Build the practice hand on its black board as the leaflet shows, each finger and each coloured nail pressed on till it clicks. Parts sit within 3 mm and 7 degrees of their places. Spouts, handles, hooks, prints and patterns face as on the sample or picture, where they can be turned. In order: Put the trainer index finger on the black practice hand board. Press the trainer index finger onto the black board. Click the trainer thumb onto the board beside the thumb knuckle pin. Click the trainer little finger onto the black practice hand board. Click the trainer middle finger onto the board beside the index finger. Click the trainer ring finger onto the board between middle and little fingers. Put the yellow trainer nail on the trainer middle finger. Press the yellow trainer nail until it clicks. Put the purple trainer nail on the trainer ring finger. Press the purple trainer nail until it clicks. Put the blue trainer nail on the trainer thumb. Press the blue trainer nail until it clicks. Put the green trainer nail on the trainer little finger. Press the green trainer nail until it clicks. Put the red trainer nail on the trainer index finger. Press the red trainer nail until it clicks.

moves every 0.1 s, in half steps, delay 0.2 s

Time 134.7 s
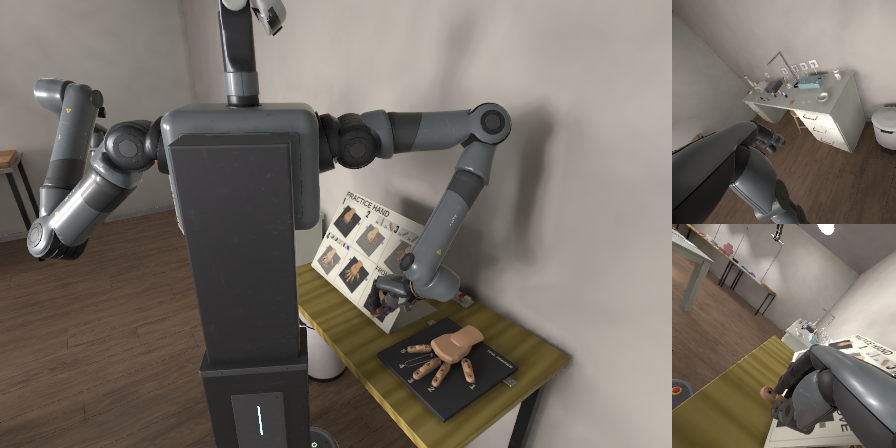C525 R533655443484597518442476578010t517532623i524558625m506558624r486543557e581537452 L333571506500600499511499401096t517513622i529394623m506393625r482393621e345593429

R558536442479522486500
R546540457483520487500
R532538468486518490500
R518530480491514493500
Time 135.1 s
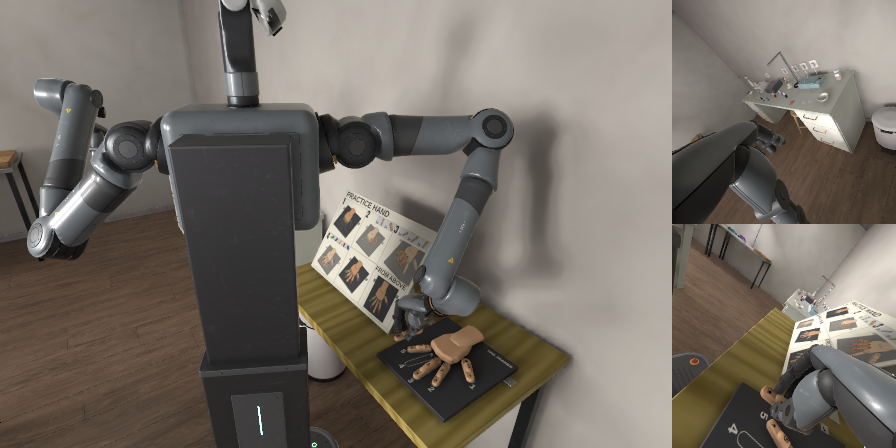C525 R547662429496600505455494589010t517532623i524558625m506558624r486543557e581543451 L333571506500600499511499401096t517513622i529394623m506393625r482393621e345593430

R509522490497510497500
hold
hold
R499500502
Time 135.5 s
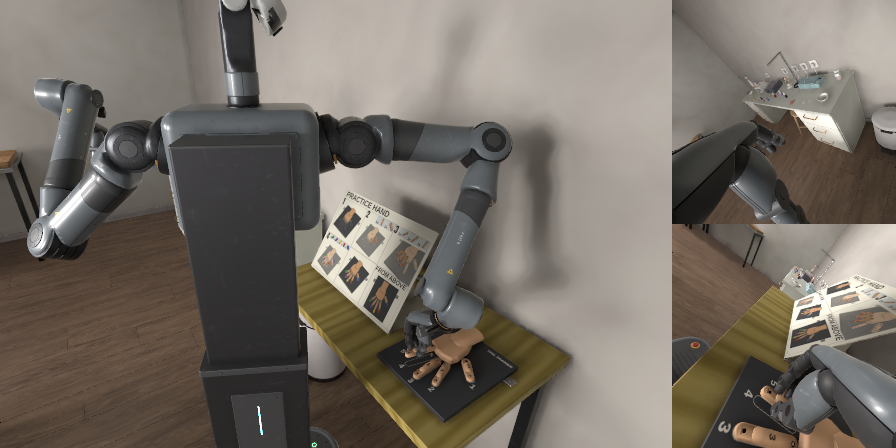C525 R551668425499600500463499593010t517532623i524558625m506558624r486543557e581548450 L333571506500600499511499401096t517513622i529394623m506393625r482393621e345593430

hold
hold
R500502500500498500500
R502504501
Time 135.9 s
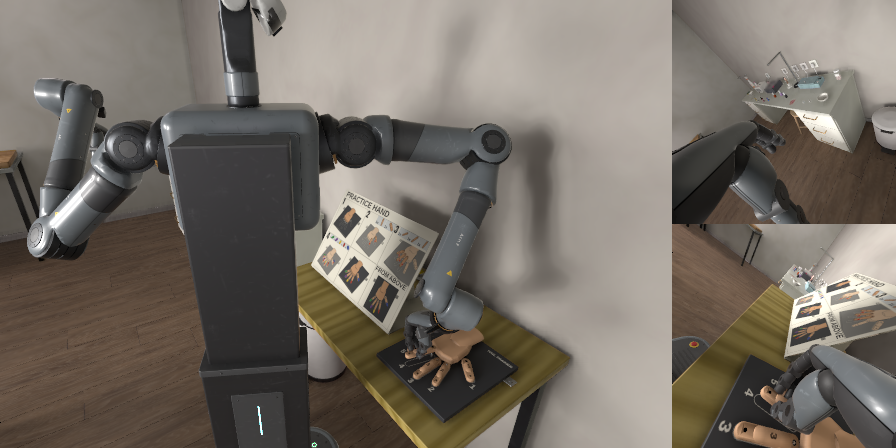C525 R550668425500600500463500593010t517532623i524558625m506558624r486543557e581548450 L333571506500600499511499401096t517513622i529394623m506393625r482393621e345593430

R501504502500496500500
R501506502
hold
R502504501
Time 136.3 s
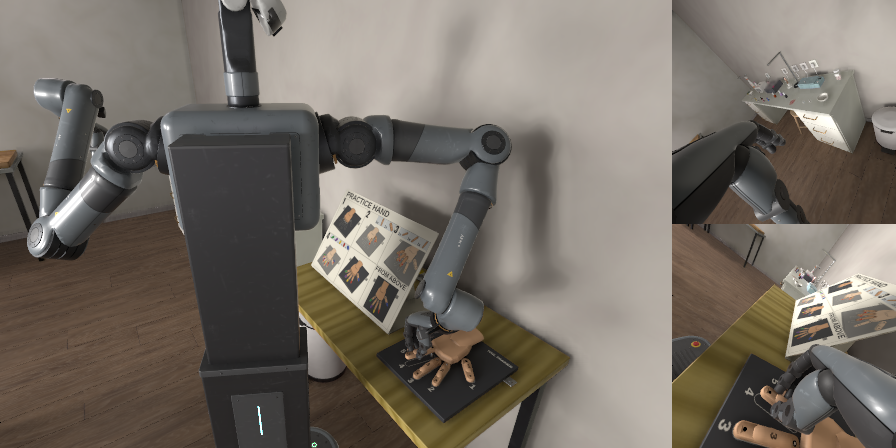C525 R551669425500600500461500592010t517532623i524558625m506558624r486543557e581548450 L333571506500600499511499401096t517513622i529394623m506393625r482393621e345593430

R502506499
R500508500500498500500
R500508500t504531487
R500508500
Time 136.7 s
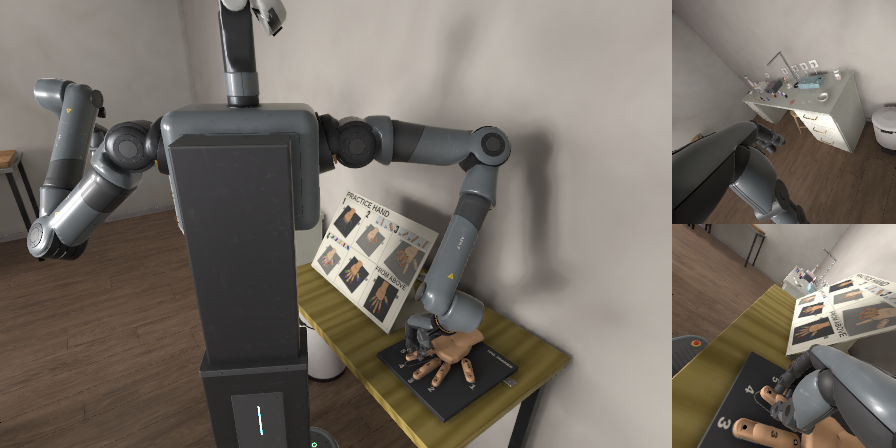C525 R551670425500600500461500592010t517532623i524558625m506558624r486543557e581549450 L333571506500600499511499401096t517513622i529394623m506393625r482393621e345593430

R500508500
R500508500
hold
R500502500
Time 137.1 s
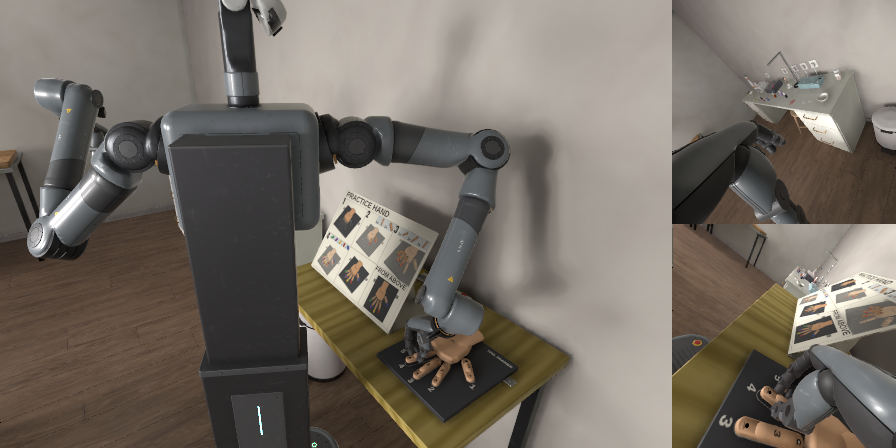C525 R551672425500600500460500592010t517532623i524558625m506558624r486543557e581551450 L333571506500600499511499401096t517513622i529394623m506393625r482393621e345593430

hold
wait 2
R500504500
R500508500
R500508500
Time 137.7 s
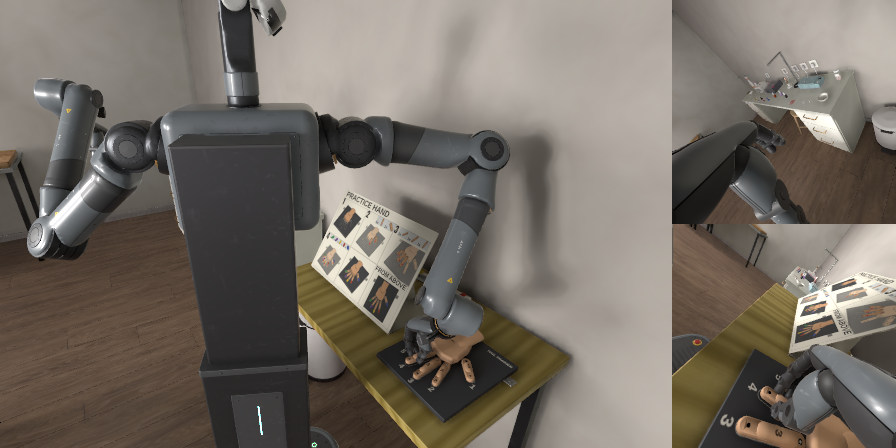C525 R551672425500600500460500592010t517532623i524558625m506558624r486543557e581551450 L333571506500600499511499401096t517513622i529394623m506393625r482393621e345593430

R500508500
R500508500
R500500500
hold
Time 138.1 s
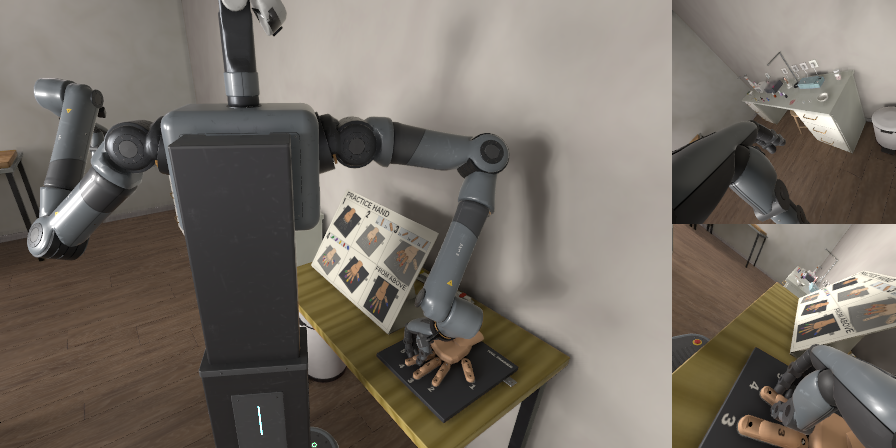C525 R551674425500600501460499592010t517532623i524558625m506558624r486543557e580553450 L333571506500600499511499401096t517513622i529394623m506393625r482393621e345593430

hold
hold
hold
hold
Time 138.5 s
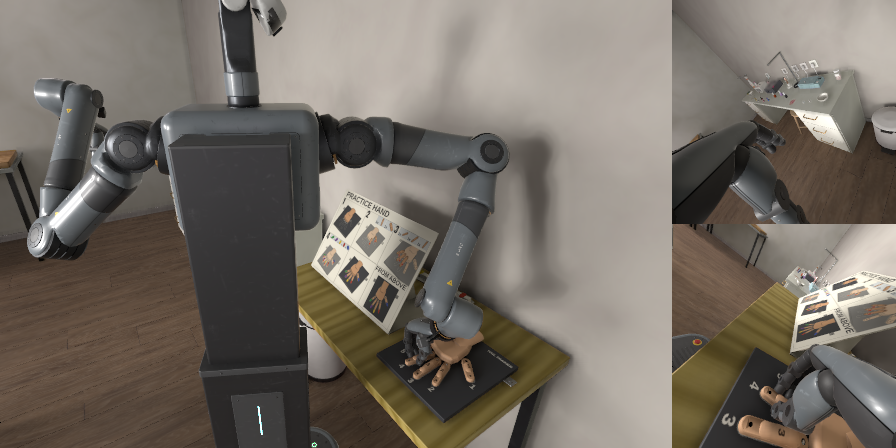C525 R551673425500600500460499592010t517532623i524558625m506558624r486543557e580553450 L333571506500600499511499401096t517513622i529394623m506393625r482393621e345593430

Rt503524491i499486494m500489495
Rt501508498i500495499m500496499
Rt500499500i500501500m500501500
Rt500499500i500501500m500501500
Rt500499500i500502500m500502500
Rt500499500i500502500m500503500
Rt500496500i501507500m500507500r500499501
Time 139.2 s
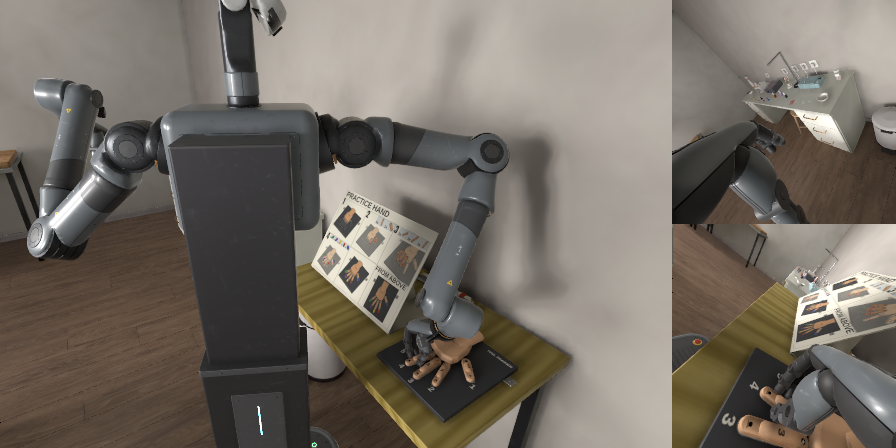C525 R551673425500600500460499592014t517529624i525560625m506559625r486543557e580552450 L333571506500600499511499401096t517513622i529394623m506393625r482393621e345593430

Rt500496499m500508500r500499505
Rt500498500m500509501r500497507
Rt500498500m500509502r500498507
R499500502m500509502r500499505
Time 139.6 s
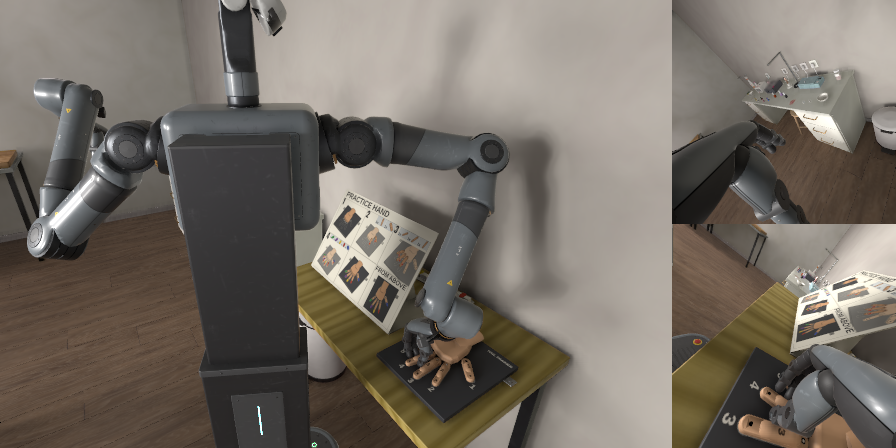C525 R551673425500600500461500592020t517527623i525566625m506562623r487542560e580552450 L333571506500600499511499401096t517513622i529394623m506393625r482393621e345593430

R499496502i500499499m500509502r500500503
R501488502m500509502
R503480505502500501500m500507502r500500501
R504472507504500501500t500501500m500504501
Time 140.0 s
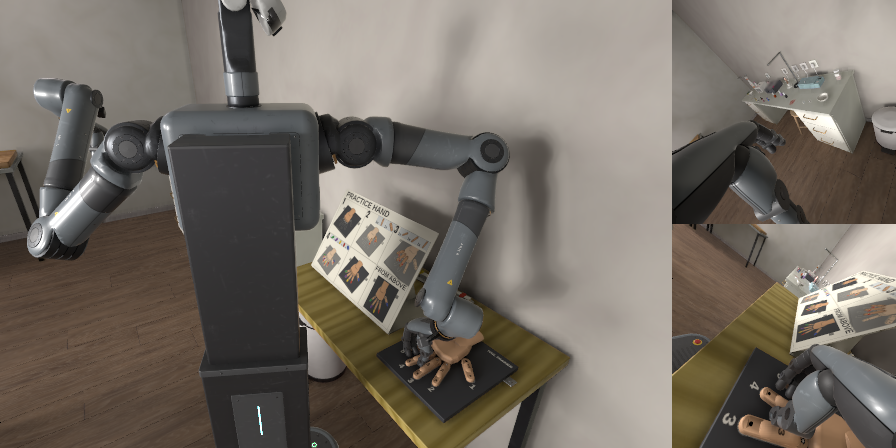C525 R551673425500600500461499592024t517526623i525566625m506567624r487540566e581551450 L333571506500600499511499401096t517513622i529394623m506393625r482393621e345593430

R511476512506500502500m500496500
R520484518509500505500m500494499
R526494524511500505500t500501500
R528502525512500503500
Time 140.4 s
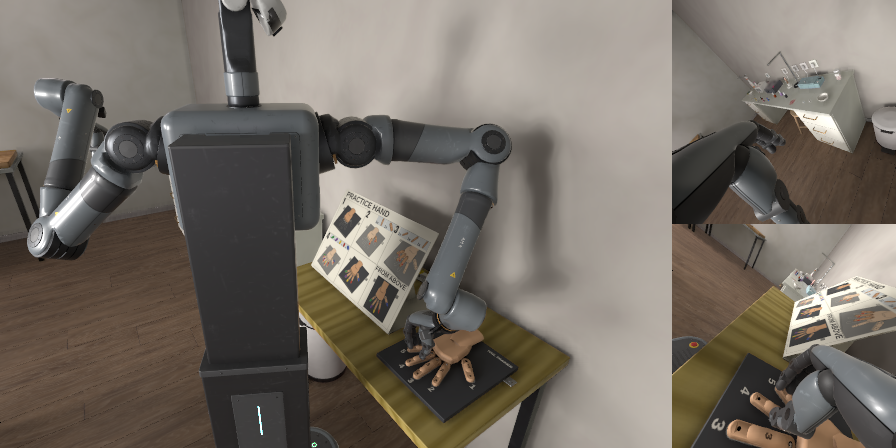C525 R553668428499600504460496592025t517527623i525566624m506570625r487540566e581547450 L333571506500600499511499401096t517513622i529394623m506393625r482393621e345593430

R519506520508500502500m500499500
R511506512504500501500
hold
hold
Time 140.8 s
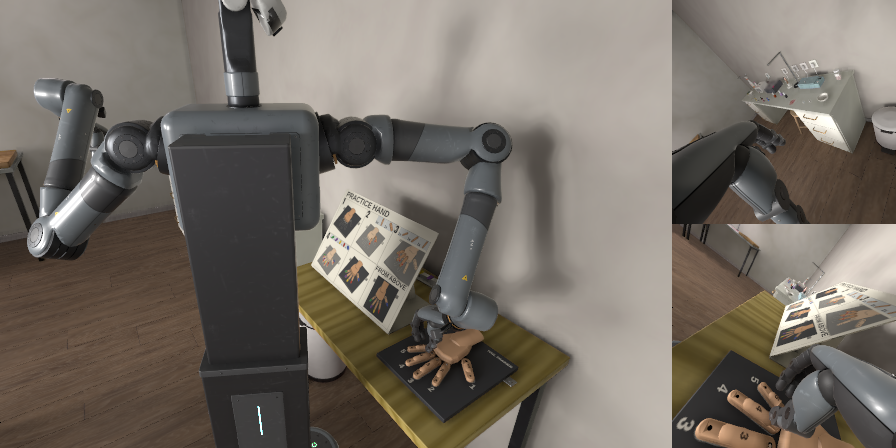C525 R558668432496599510461489591022t517527623i525566624m506566624r487540566e581547450 L333571506500600499511499401096t517513622i529394623m506393625r482393621e345593430

hold
hold
R497498497498500499500
R491496493496502499500
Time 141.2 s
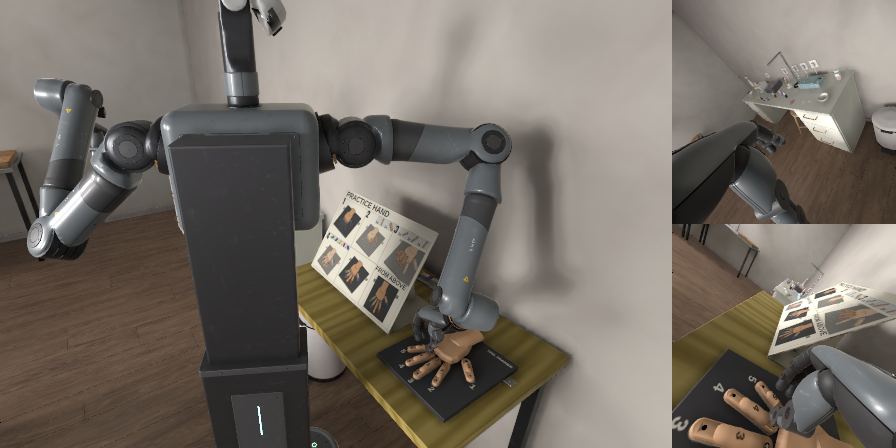C525 R558668433496599511461488591022t517527623i525566624m506566624r487540566e581547450 L333571506500600499511499401096t517513622i529394623m506393625r482393621e345593430

R480494484492502498500
R470496473489500495500
R466500467487500494500
R466506467489500495500
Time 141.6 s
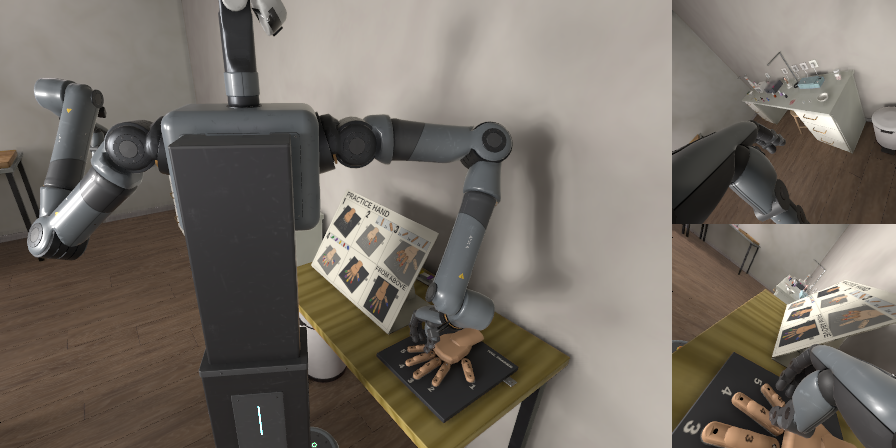C525 R554667429498600505461494592022t517527623i525566624m506566624r487540566e581546450 L333571506500600499511499401096t517513622i529394623m506393625r482393621e345593430

R474516476492500498500
R485524485
R493526494
R499520498
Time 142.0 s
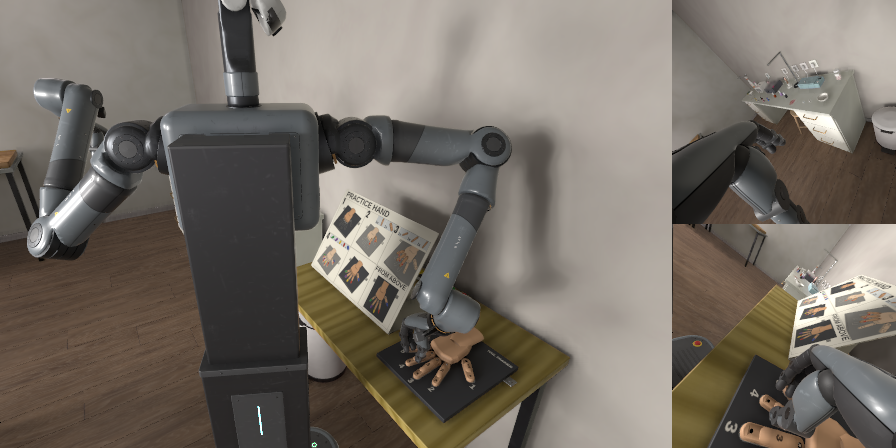C525 R548670424500600500461500592022t517527623i525566624m506566624r487540566e581550449 L333571506500600499511499401096t517513622i529394623m506393625r482393621e345593430

R500510500
hold
hold
R499500502500502500500t500502500i500499500m500497500
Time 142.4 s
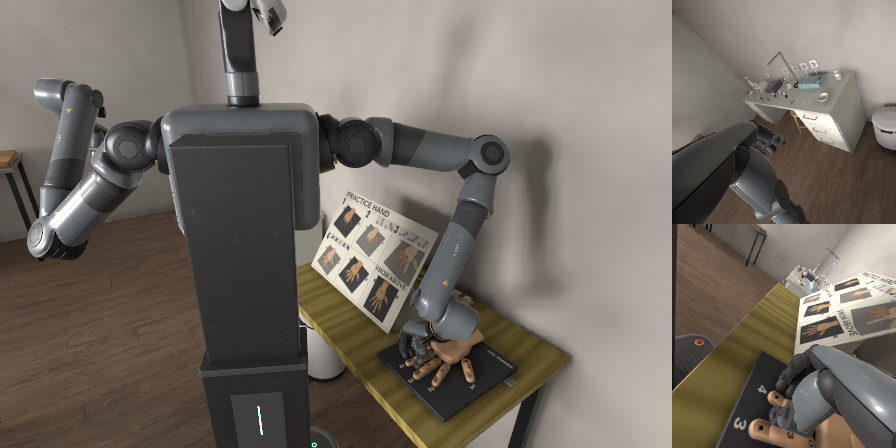C525 R548673423500600500461500592022t517527623i525566624m506566624r487540566e580553449 L333571506500600499511499401096t517513622i529394623m506393625r482393621e345593430

R499500502500504500500t500503499i500500501m500499499
R499500502500504500500t501510497i500496499m500495498r500500498
R499500502500504500500t499500500i500500501m500500501r500500501
Rt500505499i500497499m500497500r500500499
Rt501510497i500495498m500495498r500500497
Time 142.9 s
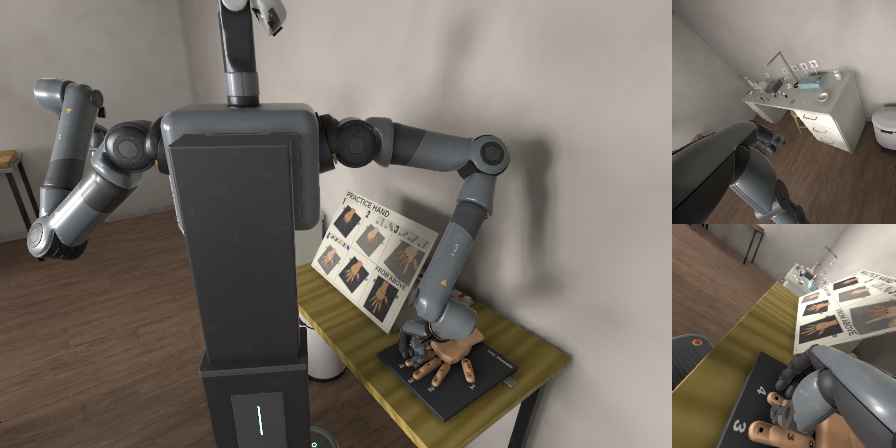C525 R548673424500600500463500593014t517533622i525564624m506563623r487540566e580553449 L333571506500600499511499401096t517513622i529394623m506393625r482393621e345593430

Rt502515496i499492498m500492497r500500497
Rt501510498i500495499m500494498r500500497
Rt501505499i500497500m500497499
Rt500499500i500500499m500499499r500500501
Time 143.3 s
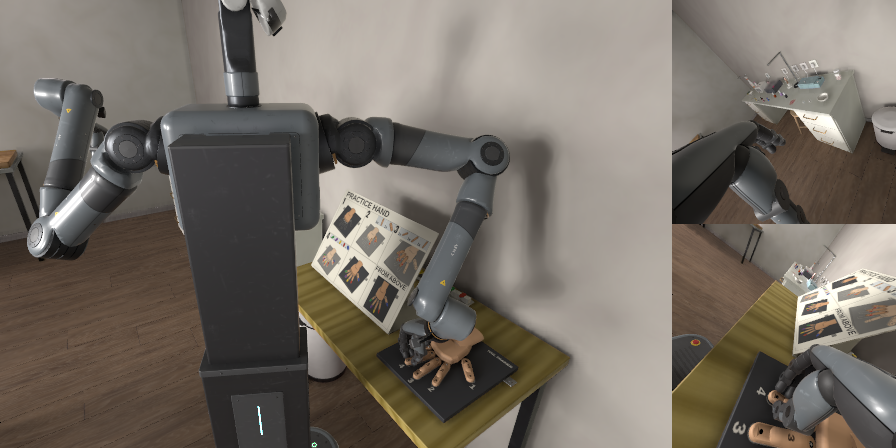C525 R548673424500600500464500593008t517537621i525561624m506561623r487540563e580553449 L333571506500600499511499401096t517513622i529394623m506393625r482393621e345593430

Rt500495501i500501500m500502500
Rt500495501i500502500
hold
hold
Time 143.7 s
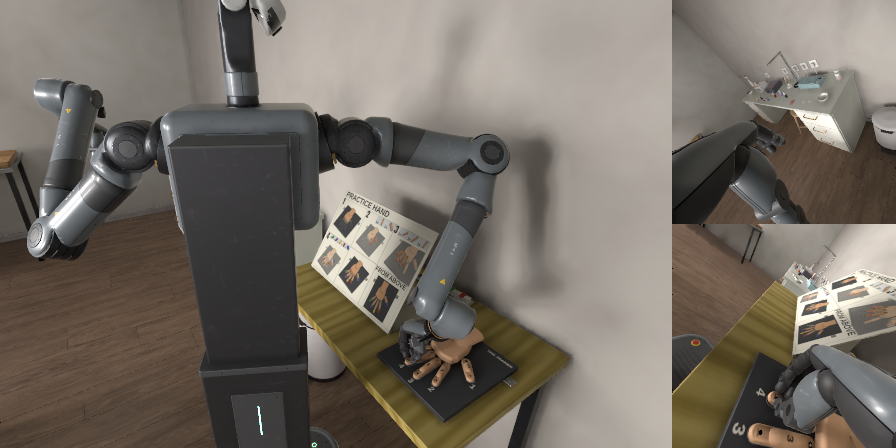C525 R548673424500600500464500593008t517538621i525562624m506562623r487540564e580553449 L333571506500600499511499401096t517513622i529394623m506393625r482393621e345593429

Rt500495501
R502496499t500494501
R502490501
R505480504502500501500t500496501m500502500
R510474509506500502500t500497501i500502500r500500501
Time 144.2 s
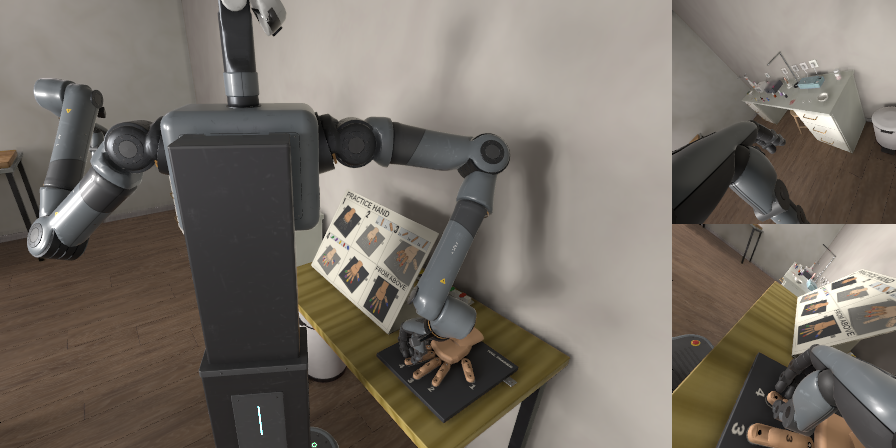C525 R548672424500600500464500593013t517533621i525563624m506562623r487540564e581552449 L333571506500600499511499401096t517513622i529394623m506393625r482393621e345593430

R520476516510500503500t500496502m500503501r500500502
R531486523511500505500i500502501
R537496529511500505500t500497501i500502501
R535502531510500503500r500500501
